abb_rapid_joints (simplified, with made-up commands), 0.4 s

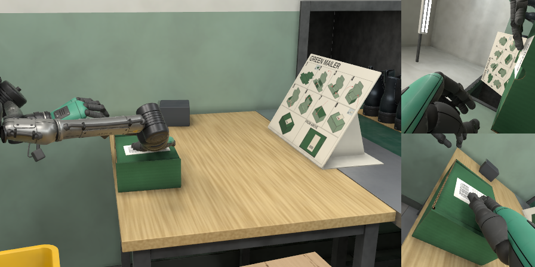R joints 72 38 -67 65 115 -62 -72, 604 -133 798, 4 22 -97, 17 96 22, 28, tips 55 104 74, 27 143 97, 4 151 105, -18 145 98, -40 124 84. L joints 44 31 -79 117 -57 -94 55, 497 82 868, 74 51 -45, -63 28 -73, 15, tips 15 -32 124, 21 -62 126, 4 -62 125, -12 -63 122, -27 -65 109. Torso joints 200. Base. Camera 484 -1168 1211, 22 93 -29, 97 -23 0
T_ROB_R: MoveAbsJ [71.6,38.3,-66.7,64.9,114.8,-61.6,-71.6], v10, fine, tool0;
T_ROB_R: g_MoveTo 28.3;
T_ROB_R: Set_thumb [55.2,103.9,74.1];
T_ROB_R: Set_index [26.5,143.4,96.8];
T_ROB_R: Set_middle [4.2,151.0,105.1];
T_ROB_R: Set_ring [-18.2,144.9,97.7];
T_ROB_R: Set_little [-39.8,124.3,83.7];
T_ROB_L: MoveAbsJ [43.6,30.8,-79.4,117.4,-56.5,-94.1,55.3], v10, fine, tool0;
T_ROB_L: g_MoveTo 15.3;
T_ROB_L: Set_thumb [15.0,-31.5,124.5];
T_ROB_L: Set_index [20.6,-61.7,125.6];
T_ROB_L: Set_middle [4.2,-62.0,125.1];
T_ROB_L: Set_ring [-12.2,-62.5,121.9];
T_ROB_L: Set_little [-27.5,-64.5,109.2];
Set_torso [200.4];
Set_base [0.0,0.0,0.0];

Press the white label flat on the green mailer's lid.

T_ROB_R: MoveAbsJ [73.4,48.9,-64.9,72.4,118.1,-66.8,-70.6], v200, fine, tool0;
T_ROB_R: g_MoveTo 29.1;
T_ROB_R: Set_thumb [55.2,104.1,74.2];
T_ROB_R: Set_index [26.5,143.7,96.8];
T_ROB_R: Set_middle [4.2,152.9,102.7];
T_ROB_R: Set_ring [-18.3,144.8,97.8];
T_ROB_R: Set_little [-39.9,124.5,83.7];
T_ROB_L: g_MoveTo 15.9;
T_ROB_L: Set_thumb [15.2,-31.6,124.5];
T_ROB_L: Set_middle [4.2,-62.1,125.0];
T_ROB_L: Set_ring [-12.2,-62.2,121.9];
T_ROB_L: Set_little [-27.3,-64.8,109.1];
Set_base [0.1,0.0,0.0];
